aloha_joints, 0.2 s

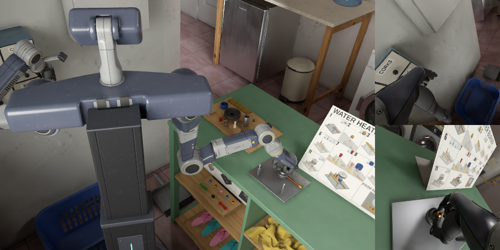R joints 61 12 28 94 -16 -69 16, 93 -643 28, 0 1 -100, -27 -96 -1, 8, tips 18 30 106, 18 64 107, 6 43 66, -10 42 59, -21 40 54. L joints 72 83 -55 125 76 -98 45, 401 260 339, 0 0 -100, -100 0 0, 96, tips 15 12 123, 21 -106 124, 4 -106 125, -13 -107 122, -28 -102 104. Torso joints 657. Base. Camera -824 -51 1102, 76 -15 -64, -17 -98 2
[1.251, 1.451, -0.960, 2.178, 1.319, -1.712, 0.780, 1.00, 0.015, 0.012, 0.123, 0.021, -0.106, 0.124, 0.004, -0.106, 0.125, -0.013, -0.107, 0.122, -0.028, -0.102, 0.104, 1.065, 0.215, 0.493, 1.637, -0.276, -1.212, 0.276, 0.08, 0.018, 0.030, 0.106, 0.018, 0.064, 0.107, 0.006, 0.043, 0.066, -0.010, 0.042, 0.059, -0.021, 0.040, 0.054, 0.657, 0.000, 0.000, 0.000]

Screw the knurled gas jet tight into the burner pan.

[1.250, 1.451, -0.961, 2.178, 1.319, -1.712, 0.781, 1.00, 0.015, 0.012, 0.123, 0.021, -0.106, 0.124, 0.004, -0.106, 0.125, -0.013, -0.107, 0.122, -0.028, -0.104, 0.102, 1.201, 0.231, 0.516, 1.625, 0.083, -1.217, -0.322, 0.09, 0.018, 0.031, 0.106, 0.018, 0.064, 0.107, 0.006, 0.043, 0.067, -0.010, 0.041, 0.060, -0.021, 0.040, 0.054, 0.657, 0.000, 0.000, 0.000]
